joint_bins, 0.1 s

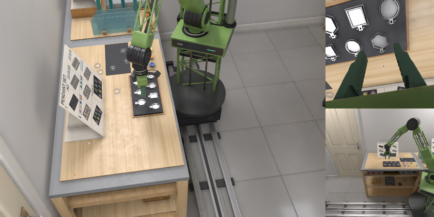R joints 6 31 112 0 37 55, 764 -76 108, 0 0 -100, 87 49 0, 50. Torso joints 603. Base. Camera 1859 461 1359, -61 -24 -75, -34 94 -3

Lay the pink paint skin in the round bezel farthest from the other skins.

128 128 128 128 128 128 122 128 124 126 128
